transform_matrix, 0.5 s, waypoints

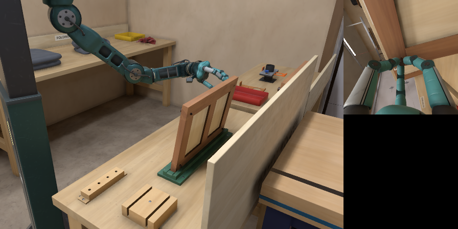R 615 -319 1045, 31 -93 -18, 63 34 -70, 8, tips 0 -11 151, 14 8 152, -9 5 151. Base. Camera -242 -1106 1422, 54 73 -43, 81 -58 3
matrix: -0.714 0.627 0.311 0.615 -0.103 0.345 -0.933 -0.319 -0.692 -0.698 -0.181 1.045; gripper: 0.008; thumb: 0.000 -0.011 0.151; index: 0.014 0.008 0.152; middle: -0.009 0.005 0.151
base: 0.000 0.000 0.000

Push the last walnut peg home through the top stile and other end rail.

matrix: -0.716 0.625 0.312 0.621 -0.101 0.349 -0.932 -0.334 -0.691 -0.698 -0.187 1.041; gripper: 0.023; thumb: 0.002 0.012 0.136; index: -0.023 -0.014 0.115; middle: 0.023 -0.004 0.130
